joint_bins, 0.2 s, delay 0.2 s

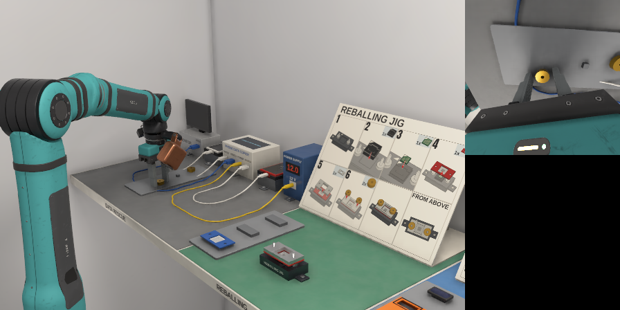R joints -13 -2 110 0 72 110, 605 130 21, 0 0 -100, 99 -11 0, 40. Camera -670 -911 632, 81 50 -31, 51 -86 -4

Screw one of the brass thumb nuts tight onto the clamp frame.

128 128 128 128 128 128 49
